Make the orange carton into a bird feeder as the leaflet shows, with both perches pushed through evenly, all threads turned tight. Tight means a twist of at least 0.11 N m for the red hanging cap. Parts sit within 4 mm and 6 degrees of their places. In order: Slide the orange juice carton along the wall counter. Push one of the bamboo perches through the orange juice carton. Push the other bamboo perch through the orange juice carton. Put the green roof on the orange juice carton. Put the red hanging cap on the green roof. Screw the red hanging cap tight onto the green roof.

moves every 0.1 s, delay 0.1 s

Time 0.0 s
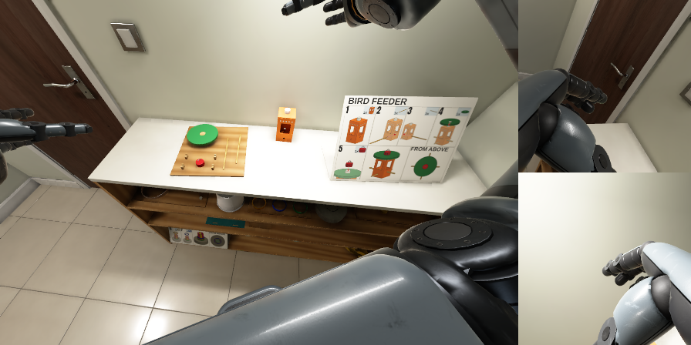C552 R525519362438538569574501567096t517487622i529606624m506607625r482607621e612541292 L411550311520545587598500478096t517513622i529394623m506393625r482393621e382528188 E482552

hold
R500498500 L500498500
R500492500e500492500 L500492500e500492500
R500484500e500484500 L500484500e500483500
R500477500e500478500 L500478500e500479500
R500475499e499478501 L500476499e500481500
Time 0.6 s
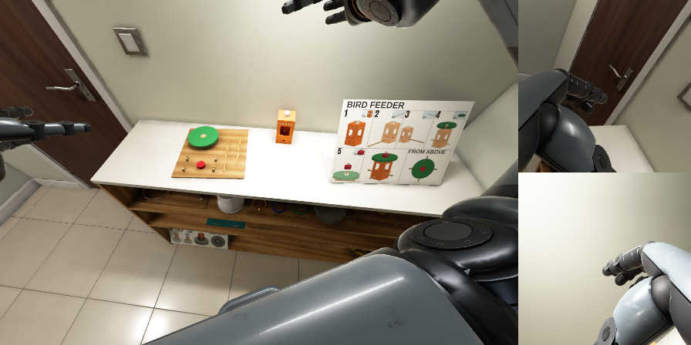C552 R525519362438538569574501567096t517487622i529606624m506607625r482607621e612542292 L411549311520545587598500478096t517513622i529394623m506393625r482393621e382529188 E482552

R500475499e499478501 L500476499e500481500
R500479500e500479500 L500478500e500480500
R500482500e500481499 L500481500e500480500
R500480500e500480500 L500480500e500479500
R500480500e500479500 L500480500e500478500
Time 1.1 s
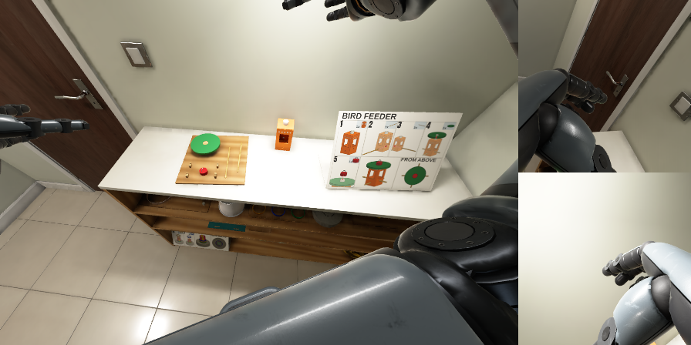C552 R525518361438538569574501567096t517487622i529606624m506607625r482607621e611541292 L411548311520545587598500478096t517513622i529394623m506393625r482393621e382529188 E482552

R500479500e500478500 L500479500e500478500
R500479500e500479500 L500479500e500479500
R500483500e501481499 L500483500e500479500
R500491500e501488499 L500491500e500484500
hold
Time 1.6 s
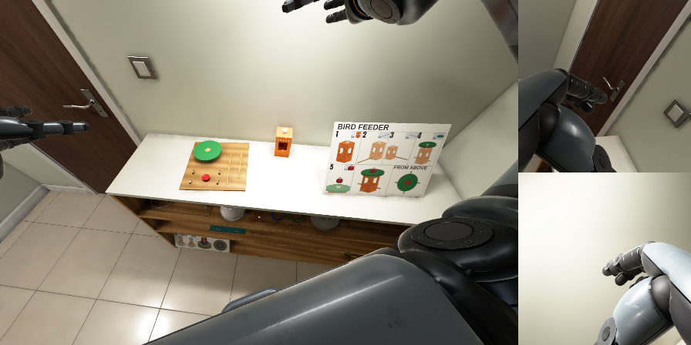C552 R525519362438538569574501567096t517487622i529606624m506607625r482607621e612541292 L411549311520545587598500478096t517513622i529394623m506393625r482393621e382529188 E482552

hold
hold
hold
hold
B500500496
B501500485
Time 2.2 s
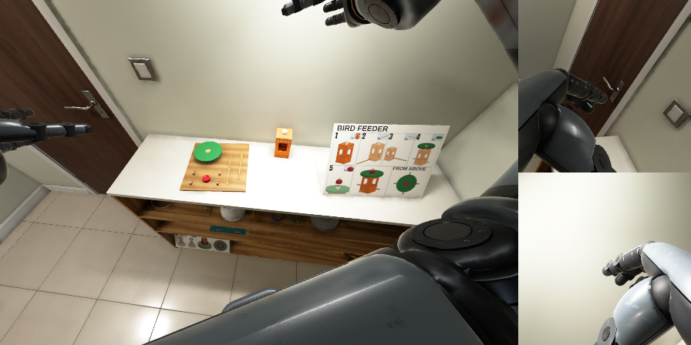C552 R525519362438538569574501567096t517487622i529606624m506607625r482607621e612541292 L411550311520545587598500478096t517513622i529394623m506393625r482393621e382528188 E482552

B502500469
R502500501 B504500454
L502500502 B505500441
R503501501 B505500434
L502500501 B505500429
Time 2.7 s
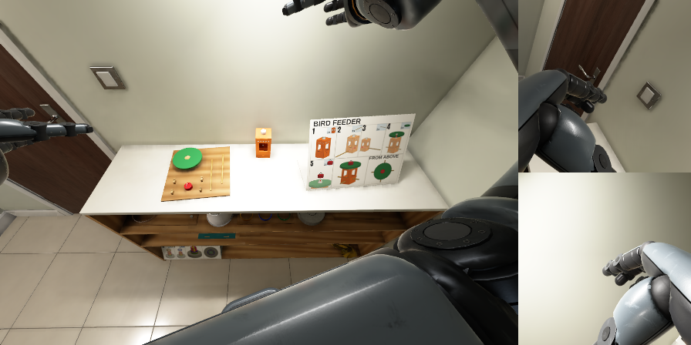C552 R525519362438538569574501567096t517487622i529606624m506607625r482607621e610541294 L411550311520545587598500478096t517513622i529394623m506393625r482393621e383528185 E482552

B505500429
L500499499 B505500433
B505500440
B504500451
B503500464
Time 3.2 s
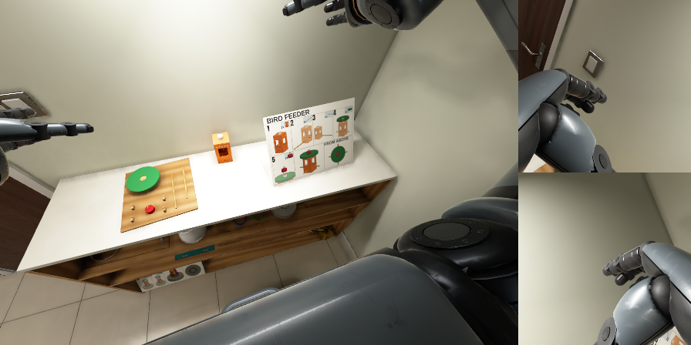C552 R525519361438538569574501567096t517487622i529606623m506607625r482607621e610541293 L411550312520545587598500478096t517513622i529394623m506393625r482393621e383528186 E482552

R499499500 L499500499 B502500480
R498499499
L498500497
hold
hold
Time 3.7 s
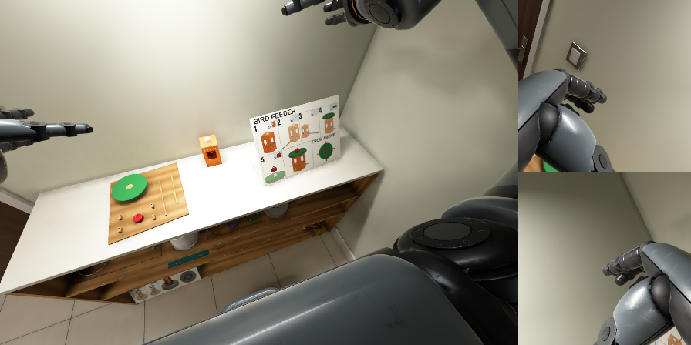C552 R525519362438538569574501567096t517487622i529606623m506607625r482607621e612541291 L411550311520545587598500478096t517513622i529394623m506393625r482393621e382528188 E482552

hold
hold
E507500
E530499
E560499
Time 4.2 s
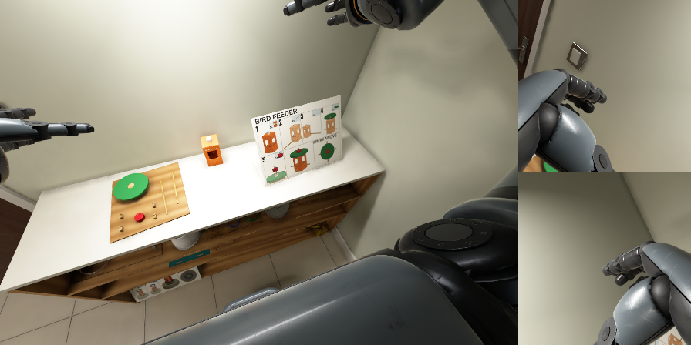C552 R527519361439538570575501566096t517487622i529606623m506607625r482607621e613541290 L412550312521545587597500476096t517513622i529394623m506393625r482393621e382528189 E483552

E584498
E588498
E569498
hold
hold
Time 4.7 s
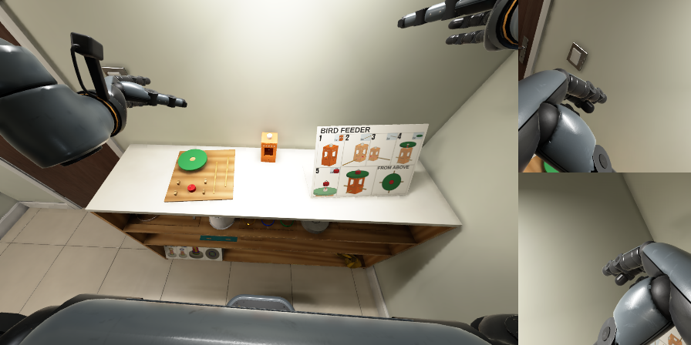C552 R576520341470538588595501532096t517487622i529606623m506607625r482607621e628541242 L452550340553545572581500441096t517513622i529394623m506393625r482393621e377528238 E505552

hold
hold
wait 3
Lm500501500
Lm500515500r501508501
Lm500547486r503537497
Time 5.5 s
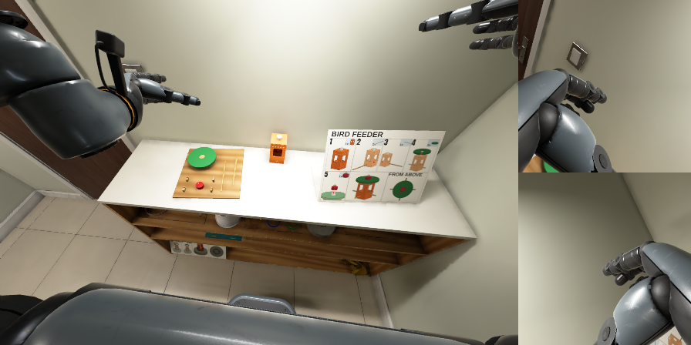C552 R580520338473538589596501529096t517487622i529606623m506607625r482607621e629541238 L456550341555545570579500438096t517513622i529394623m506394625r482393621e377528242 E507552

Li500501500m500555466r505562472
Lm500541455r504554453
Lm500517466r501526453
Lr500505473
Lm500501494
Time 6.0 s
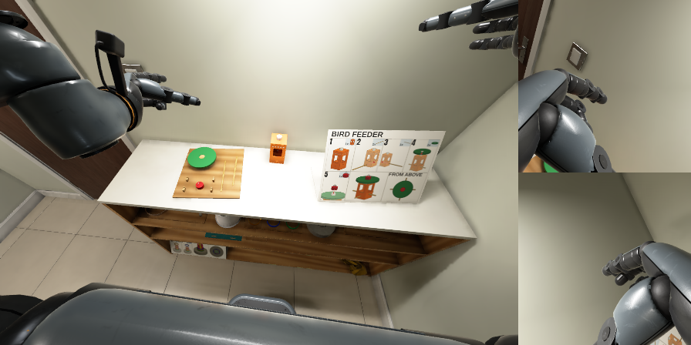C552 R580520338473538589596501529096t517487622i529606623m506607625r482607621e629541238 L456550341555545570579500438071t517513622i529395624m506455578r487460573e377528242 E507552

Lr500500496
R490506500500498502500t500501500r500497500 L500504500498500497500t500495502i499510502
R474517501500494505500t500510503i500495502m500497501 L501510500493500491500t500489502i498516500r500500499
R461525501500491507500t500501501i500498501m500498500r500498500 L501515500490499486500i499515498e498506500
R457526501500489508500t500501500i500498501m500497500r500499500 L501516500489499485500t500489500i499511492e498508500
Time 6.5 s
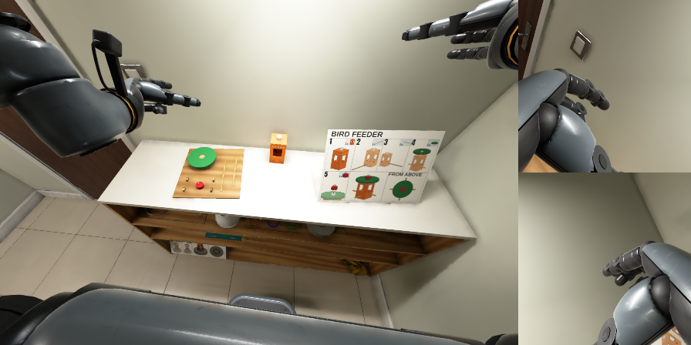C552 R573524338466536587594506534096t517492623i529604624m506606625r482604621e628542240 L456553341559545567578489439057t517505624i528409625m506456575r487460567e377529242 E507552

R457522499500489510500t500498499 L502516500489500485500t500490495i499511485e498508499
R459518496500489511500 L502516500489500485500t500490491i499511488e497509498
R462512495501489512500 L502514500491500485500t500488485i499510493e499507498
R466508495502489513500 L503513499491499484500t500489488i499510498e498506497
R472504496503489514500 L503513499491499484500t500490493i499511500
